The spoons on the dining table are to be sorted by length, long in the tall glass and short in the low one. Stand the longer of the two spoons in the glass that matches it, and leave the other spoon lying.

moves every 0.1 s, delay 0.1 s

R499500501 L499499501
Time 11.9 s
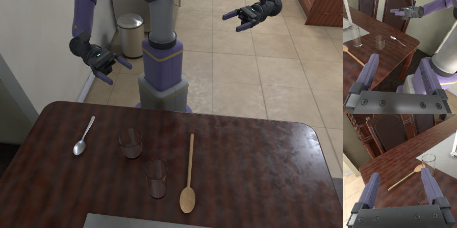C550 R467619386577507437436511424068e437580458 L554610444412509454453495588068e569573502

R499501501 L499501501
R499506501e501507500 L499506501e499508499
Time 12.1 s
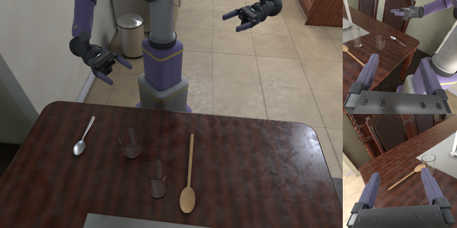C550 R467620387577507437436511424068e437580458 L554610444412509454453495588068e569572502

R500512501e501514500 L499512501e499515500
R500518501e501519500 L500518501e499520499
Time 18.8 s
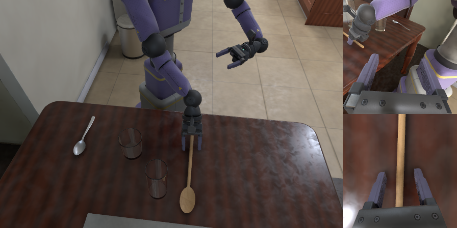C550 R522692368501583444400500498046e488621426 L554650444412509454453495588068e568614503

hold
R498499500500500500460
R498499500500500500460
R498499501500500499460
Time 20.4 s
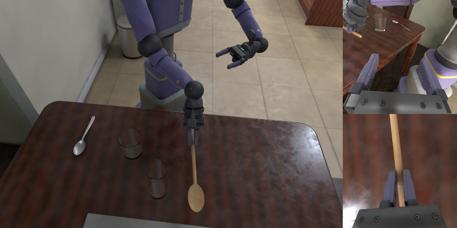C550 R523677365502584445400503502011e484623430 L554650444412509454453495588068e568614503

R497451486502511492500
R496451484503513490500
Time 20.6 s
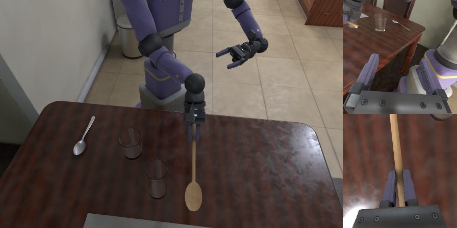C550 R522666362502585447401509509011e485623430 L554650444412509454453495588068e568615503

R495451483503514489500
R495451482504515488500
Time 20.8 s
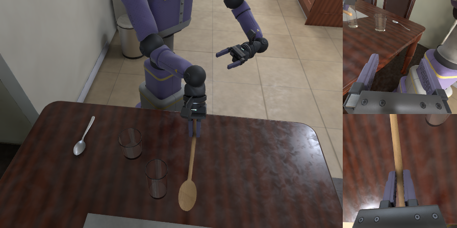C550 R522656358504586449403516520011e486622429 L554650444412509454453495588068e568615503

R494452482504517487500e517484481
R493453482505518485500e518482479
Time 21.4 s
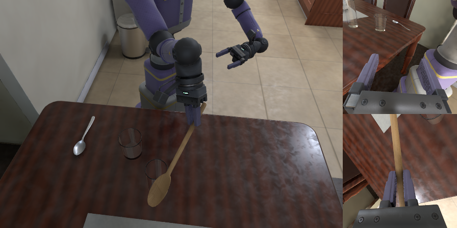C550 R518626346515589456429540558011e495612416 L554650444412509454453495588068e568614503

R491465485506519484500
R490467486507518483500
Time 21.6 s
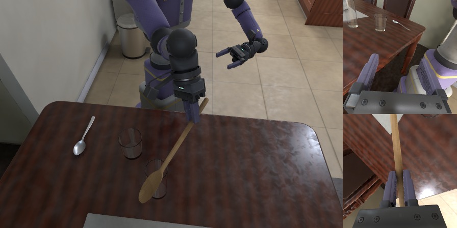C550 R516618343520589458444545569011e497607411 L554650444412509454453495588068e568614503

R490469487507517483500
R489472488507517483500
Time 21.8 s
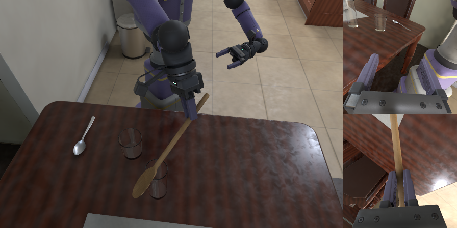C550 R514611340526588460460547579011e498601406 L554650444412509454453495588068e568614504

R489473489507518483500
R489475489507518483500
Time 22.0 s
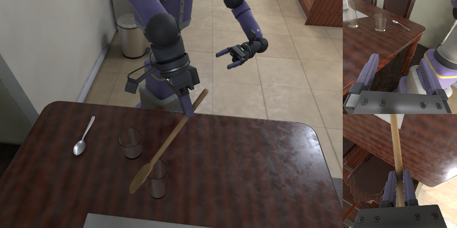C550 R512605337532586461477547585011e498596403 L554650444412509454453495588068e568614504

R489478489507517483500
R488480490507517483500
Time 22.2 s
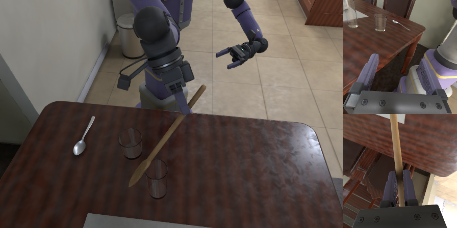C550 R510600334539584461495543590011e498592400 L554650444412509454453495588068e568614504

R487481491507517482500
R487483492507516482500e498483493
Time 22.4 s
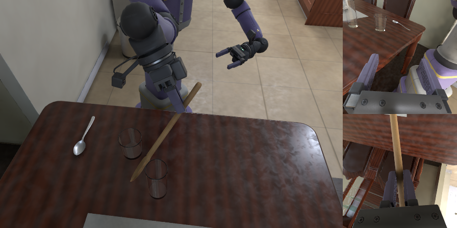C550 R508596332545580461513538592011e497588397 L554650444412509454453495588068e568614504

R487485493507516482500
R487487494508516482500
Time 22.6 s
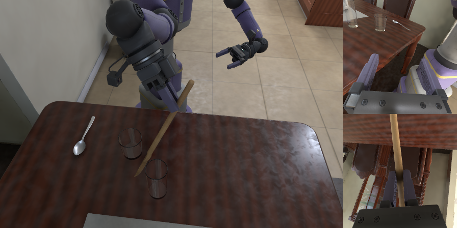C550 R505592330551576459529530591011e496584396 L554650444412509454453495588068e568614504

R486489494508516482500
R486492495507514484500
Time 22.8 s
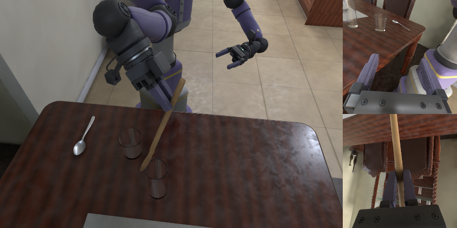C550 R501589328557569457547516587011e495581394 L554650444412509454453495588068e568614503

R487494497505512486500
R490496499504509489500
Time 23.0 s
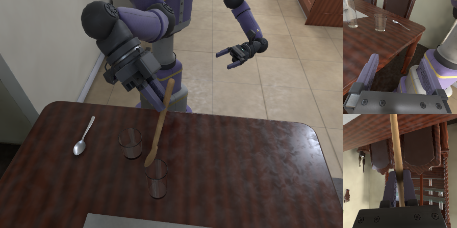C550 R499588327560566455554508584011e494580393 L554650444412509454453495588068e568614503

R494497500503506493500
R497498500502503497500
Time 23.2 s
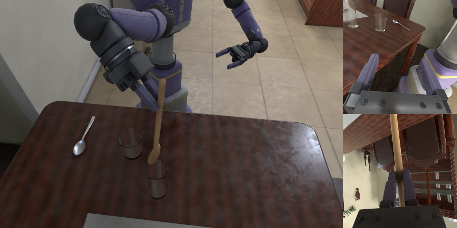C550 R497588326562563453559502580011e494580393 L554650444412509454453495588068e568614503

hold
hold
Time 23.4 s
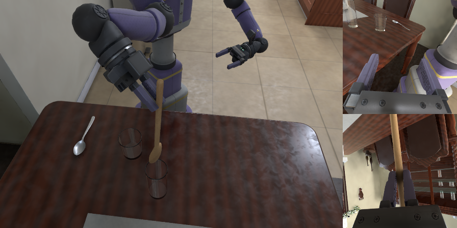C550 R497587326562562453561500579011e494579393 L554650444412509454453495588068e568614503

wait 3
R500499503
hold
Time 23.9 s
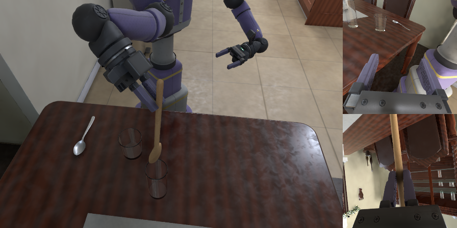C550 R497587326562562453561500579011e494579393 L554650444412509454453495588068e568614503

hold
R499500502500500499500
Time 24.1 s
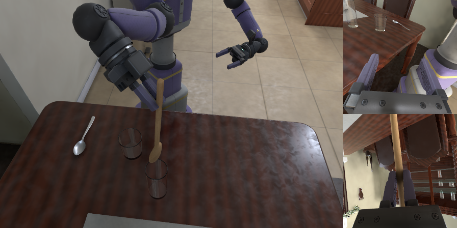C550 R497587326562562452561500579011e494579393 L554650444412509454453495588068e568614503

hold
R500500502
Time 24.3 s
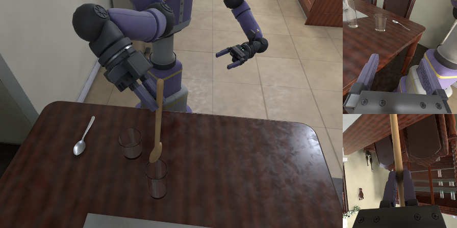C550 R497588326563562452561499579011e494580393 L554650444412509454453495588068e568614503

R501507501500500501500
R501517499
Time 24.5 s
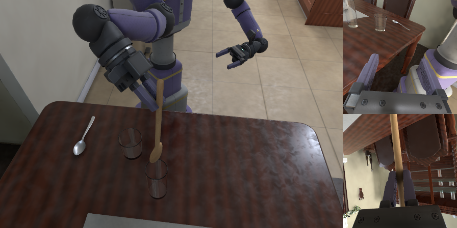C550 R497588326562562452561499579011e494580393 L554650444412509454453495588068e568614503

R502527498500500501500
R504535498502500502500
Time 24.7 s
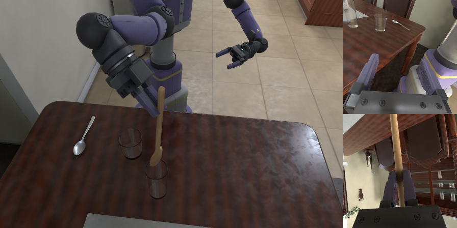C550 R498593326562563453561500579011e494582394 L554650444412509454453495588068e568614503

R503541499503500503500
R502544500502500504500e499516505
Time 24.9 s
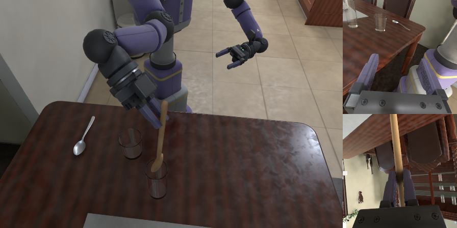C550 R499602325561565454561499579011e494586395 L554650444412509454453495588068e568614503

R502545499502500504500
R503544499502500503500
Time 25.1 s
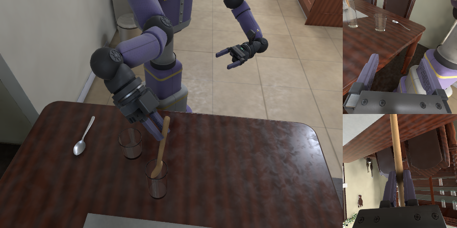C550 R499612324559567455561500580011e493590396 L554650444412509454453495588068e568614504

R502539500502501503500
R501533501502501503500
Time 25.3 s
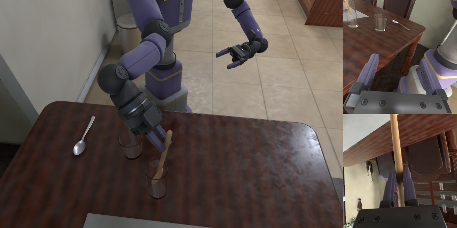C550 R500622324558569456561500580011e492593397 L554650444412509454453495588068e568615504

R500525501502500502500
R499517501
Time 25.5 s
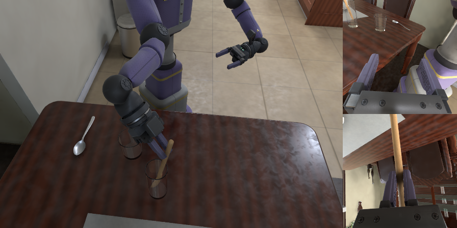C550 R501629324556571457561500579011e491596398 L554650444412509454453495588068e568615504

R499510502
R499505502500500501500
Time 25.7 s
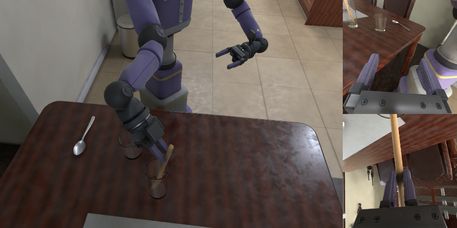C550 R500632324556571457561500579011e489597398 L554650444412509454453495588068e568615504

hold
hold
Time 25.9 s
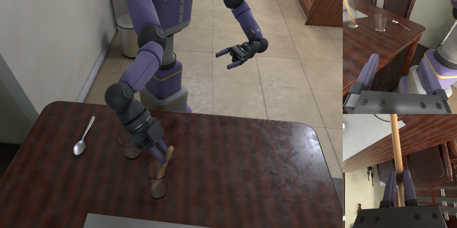C550 R500633324555572458561500579011e489597398 L554650444412509454453495588068e568615504

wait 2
R500499502500500500525
hold
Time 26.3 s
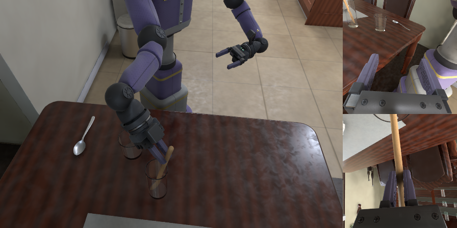C550 R500633324555572457561500579011e489597398 L554650444412509454453495588068e568615504

hold
hold
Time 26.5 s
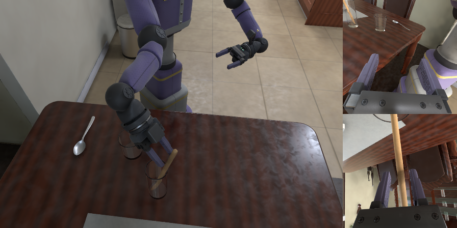C550 R501633324555572458561500579036e489597398 L554650444412509454453495588068e568615504

R498498502500500500532
R493495506
